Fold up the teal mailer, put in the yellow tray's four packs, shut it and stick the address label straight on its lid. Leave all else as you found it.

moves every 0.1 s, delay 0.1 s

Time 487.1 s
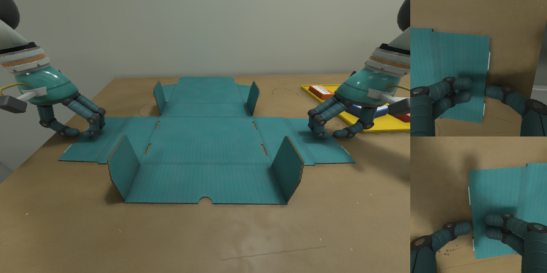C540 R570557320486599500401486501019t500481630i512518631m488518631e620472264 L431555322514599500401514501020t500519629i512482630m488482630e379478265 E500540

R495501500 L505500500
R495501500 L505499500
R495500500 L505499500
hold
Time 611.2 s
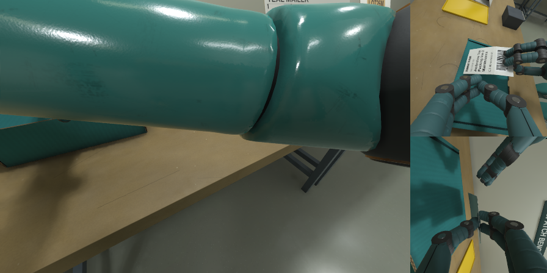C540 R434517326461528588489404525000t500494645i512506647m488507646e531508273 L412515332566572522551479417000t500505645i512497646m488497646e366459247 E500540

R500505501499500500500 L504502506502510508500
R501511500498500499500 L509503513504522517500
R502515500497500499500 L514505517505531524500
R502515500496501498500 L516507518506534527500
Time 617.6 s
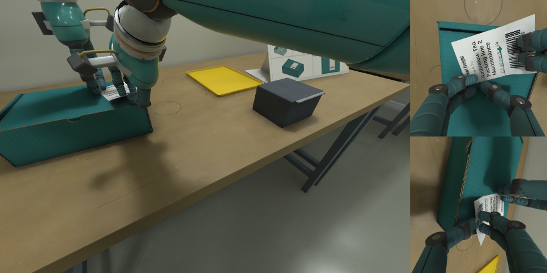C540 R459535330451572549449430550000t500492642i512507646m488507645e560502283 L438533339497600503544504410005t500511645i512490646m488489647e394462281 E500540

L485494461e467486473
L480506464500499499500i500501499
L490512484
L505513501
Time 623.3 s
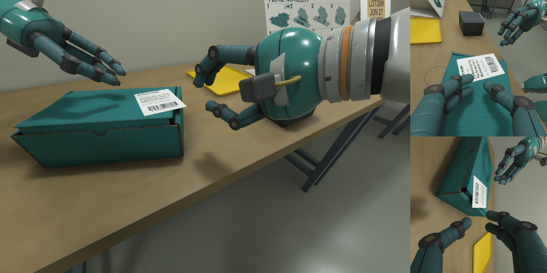C540 R501527310431540560476409534021t500481645i512520646m488518646e610515248 L457523324578562502513487402014t500516646i512484647m488485647e374473260 E500540

R492521506502500504500t500499501i500500501m500502501 L501518500t500495500i500505500m500505500
R493517506502500503500m500503501 L500518500t500495500i500505500m500505500
R496510503501500502500 L500517499t500495500i500505500m500505500
R498504501 L500517497t500495500i500506500m500504501
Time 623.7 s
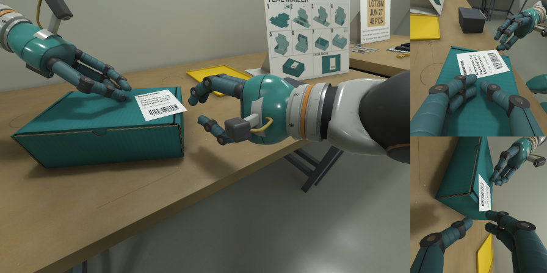C540 R498535312428533561483406530020t500481645i512519647m488518647e606522242 L458530324579561502513487402002t500510646i512490647m488491646e375478260 E500540

Rt500499500 L500515496t500499500i500501500m500499501
Lt500495498i500504498m500501500
Lt500490495i500508496m500505498
R500499501 Lt500485492i500512495m500509497
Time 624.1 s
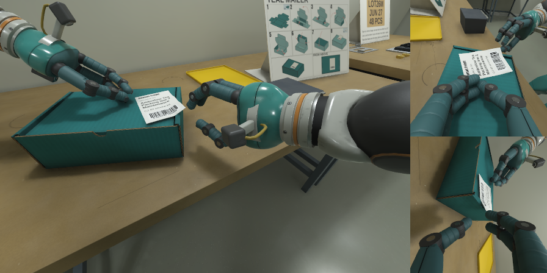C540 R497537312428532561483406530022t500480645i512519647m488519647e605523242 L458531326580560504514488402000t500506645i512494646m488495644e376479260 E500540

L499514493t500491495i500507497m500506499
Lt500499500i500501500m500501502
R499498501 Lt500500501i500500501m500500502
R499496501 Li500501500
Lt500499499i500501499
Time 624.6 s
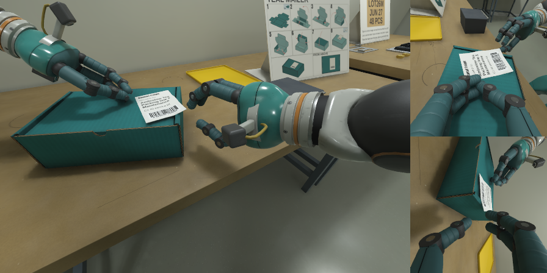C540 R497536312428532561483406530022t500480645i512519647m488519647e605523242 L458531326580560504514488402000t500504645i512496646m488496644e376479261 E500540

Lt500498499
hold
hold
R493498506
R487498511
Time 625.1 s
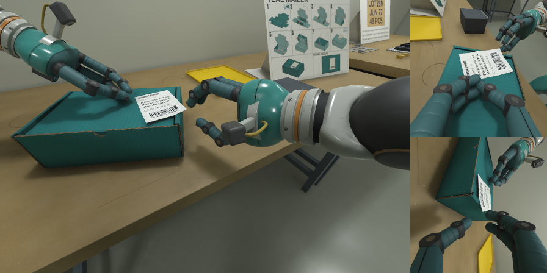C540 R497536312428532561483406530022t500480645i512519647m488519647e605523242 L458531326580560504514488402000t500504645i512495646m488496644e375479260 E500540

R484498512
R485497510
R489495507
R494493503499501499500
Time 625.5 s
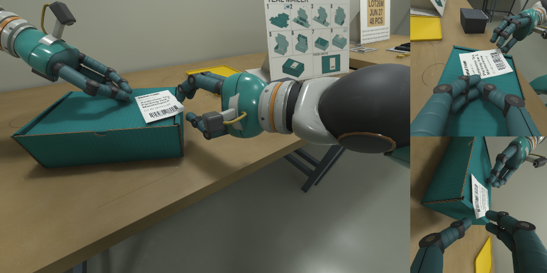C540 R491535317428532561483406530022t500480645i512519647m488519647e600524247 L458531326580560504514488402000t500504645i512495646m488496644e375479260 E500540

R497491501497501499500
R496491501495500498500
R494491502492500496500e498483524
R491491502490500495500t500502500e495480529
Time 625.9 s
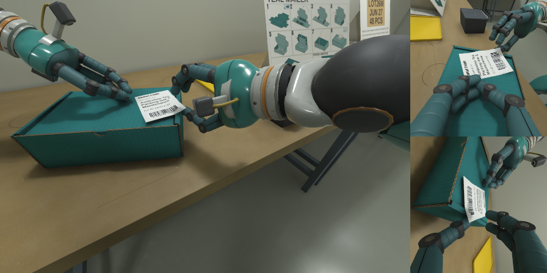C540 R490532318429536560482408534024t500478646i512519647m488519647e598522252 L458531326580560504514488402000t500504645i512495646m488496644e375479260 E500540

R489492503490499495500e491483527
R487495502491499496500t500504499e488488522
R487496501493500497500t500505499
R488498502495500498500 Lt500498499
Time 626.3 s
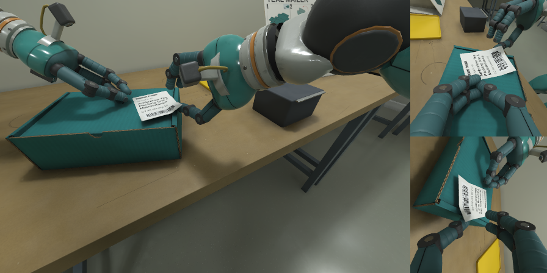C540 R487530318432550554474415546025t500477646i512519647m488519647e596515262 L457531325579561503513488402000t500505645i512495646m488499642e375479260 E500540

R495501502497500499500t500501500
Lm500496504
Rt500499500
hold
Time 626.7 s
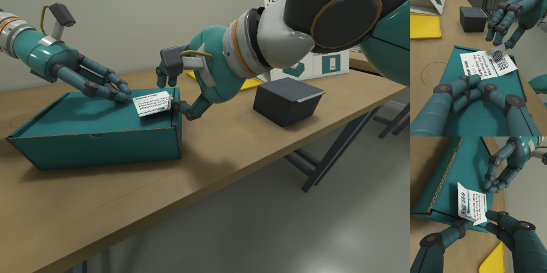C540 R484529318433554551473418550021t500481645i512519647m488519647e593513266 L458531325579561503513487402000t500506645i512496646m488500642e375479260 E500540

Lt500498499
Lm500495504
R500501501
R500503501 Lt500498499
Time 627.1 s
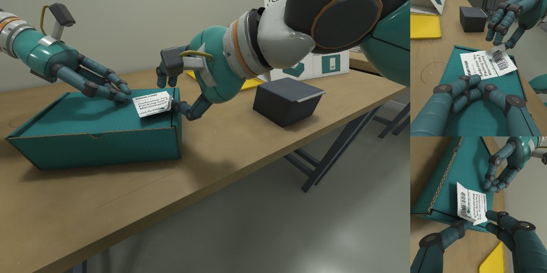C540 R484529318433554552473418550022t500480645i512519647m488519647e593513266 L457531325579561503513487402000t500506645i512496646m488500642e375479260 E500540

hold
hold
hold
R499500501501497496500 Lt500499499i500501500m500494504
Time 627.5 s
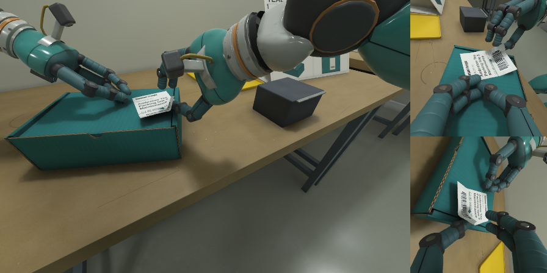C540 R484530318433554552473418550022t500480645i512519647m488519647e593514265 L457531325579561503513487402000t500506645i512496646m488500642e375479260 E500540

R498500500503493492500
R497500500505489487500
R497500500507486484500
R496500499508484481500 Lm500494504
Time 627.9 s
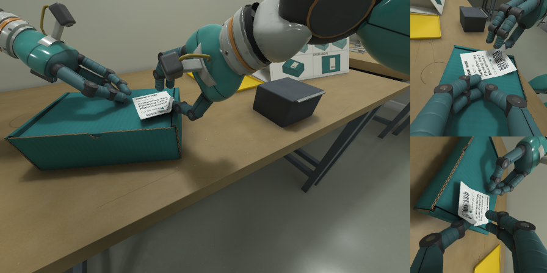C540 R484530318435559548459420543022t500480645i512519647m488519647e593508270 L458531325579561503513487402000t500506645i512496646m488500642e375479260 E500540

R495501498509482479500t500504500i500495500m500496500
R496501498509482478500t500502499i500497499m500498499
R497502498509483479500t500508498i500494498m500493498
R498502498507485483500t500501500i500499500m500499500
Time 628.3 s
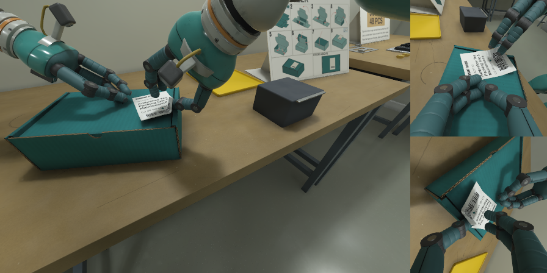C540 R482530317443571541429432519017t500482645i512516647m488517647e589495280 L458531325579561503513487402000t500506645i512496646m488500642e375479260 E500540

R499502498505488486500t500506498i500495499m500495499 Lt500499499
R500502499504491489500t500499501i500500501m500500501
R500502500503494493500t500504499i500497499m500497499
R500501500501497496500t500498502i500501501m500501501
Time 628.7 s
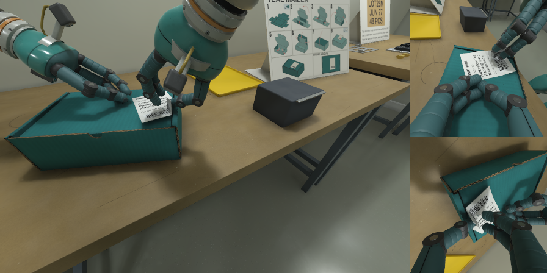C540 R482531316453579538414449498009t500487644i512513646m488513646e584486285 L458531325579561503513487402000t500507645i512496646m488500642e375479260 E500540

R500501500500499499500t500503499i500497499m500497499
Rt500498501i500501501m500501501 Lm500493504
hold
Ri500502501
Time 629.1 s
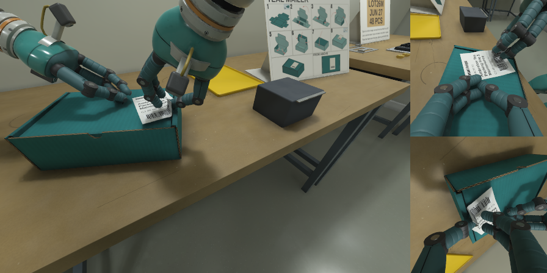C540 R482532316454580538412452495008t500487644i512512646m488512646e584485286 L458531325579561503513487402000t500507644i512496646m488500642e375479260 E500540

R499501502498498498500
R499501503496495496500
R498501503494492494500
R498502503492489491500
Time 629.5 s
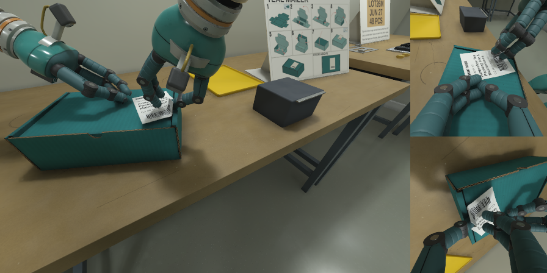C540 R482532316455582534411454494011t500485645i512514647m488513647e583484287 L458531325579561503513487402000t500507644i512496646m488499641e375479260 E500540

R498502503490486489500
R497501502488484487500
R497501502487483487500t500498501
R497501502487483487500
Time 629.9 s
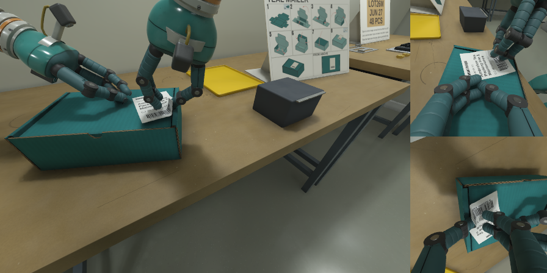C540 R482532317464592514408467482010t500486645i512514647m488513647e575477290 L458531325579561503513487402000t500507644i512496646m488499641e375479260 E500540

R498501501489485489500
R499502501491487490500
R499502501493490493500
R499501501495493495500
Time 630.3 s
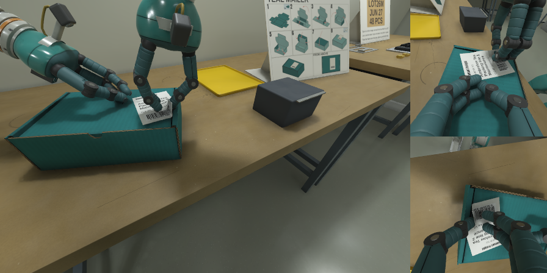C540 R481533317480597491409478465010t500486645i512514647m488513647e562473293 L458531325579561503513487402000t500507644i512496646m488499641e375479260 E500540

hold
R500501501500499499500t500497501
hold
hold
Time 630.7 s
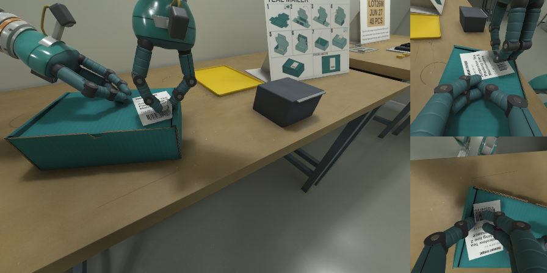C540 R481533317485598486410480460010t500486645i512514647m488513647e557473293 L458531325579561503513487402000t500507644i512496646m488499641e375479260 E500540

R502501501t500504500i500495500m500495500
R503501502
R503501502t500504500i500494500m500495500
R502501502t500504501i500494500m500495500
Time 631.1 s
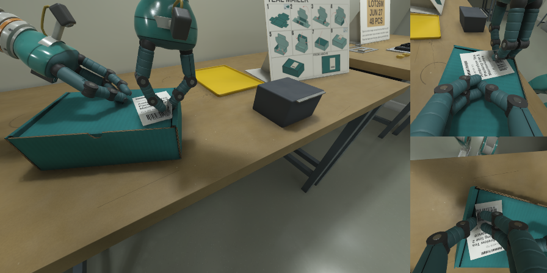C540 R482533317485598486410480460003t500490645i512510647m488510647e558473293 L458531325579561503513487402000t500507644i512496646m488499641e375479260 E500540

Rt500504501i500495500m500495500
Rt500500499i500499500m500499500
Rt500507496i500494497m500493497
R500502501t500515491i500488493m500487493
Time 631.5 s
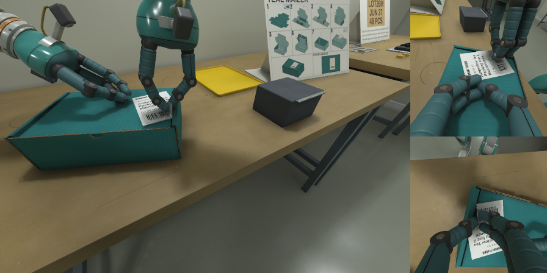C540 R482533317485598486410480460000t500491646i512507647m488508647e558473293 L458531325579561503513487402000t500507644i512496646m488499641e375479260 E500540

Rt500520489i500485492m500484492
Rm500485492 Lt500499500
Rm500485492
Ri500485493m500484492
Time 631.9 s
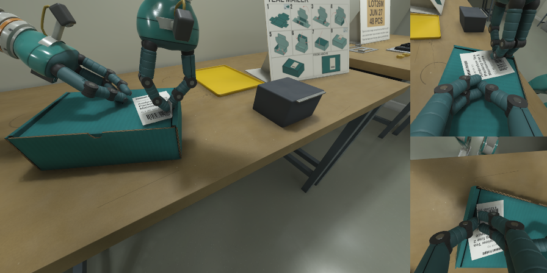C540 R482533317485598486410480460000t500494644i512505646m488506646e558473293 L458531325580561503513487402000t500507644i512496646m488499641e375479260 E500540

R501500501499500500500
R502500502495500504500
R502501503490500509500
R503502504486501513500
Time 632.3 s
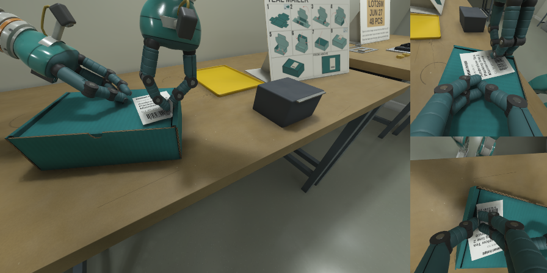C540 R483533317481596481411475461000t500494644i512505646m488506646e559474293 L458531325580561503513487402000t500507645i512496646m488499641e376479260 E500540

R504501505484502515500
R504501505483503515500e503515497
R503502505482504514500
R503501504480506514500
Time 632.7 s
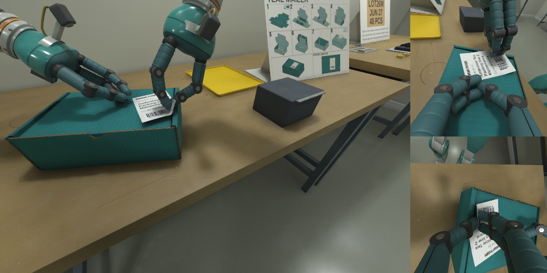C540 R483533318460583461418449474000t500494644i512505646m488506646e561481291 L458532325579561503513487402000t500507645i512496646m488499641e375479260 E500540

R504501504478509514500
R503500504479510513500
R503500503481509512500
R502499503485508510500
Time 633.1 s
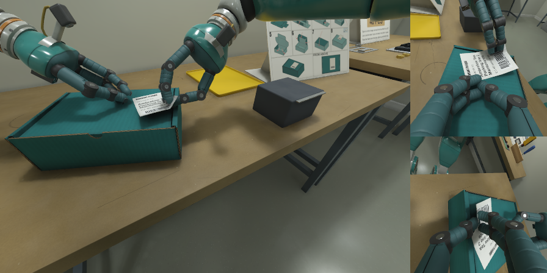C540 R484532319440558445430429503000t500494644i512505646m488506646e559488289 L458532325580561503513487402000t500507645i512496646m488499641e375479260 E500540

R501498503490507508500
R501497503494505507500
R500496503496504507500
R500496503497504505500
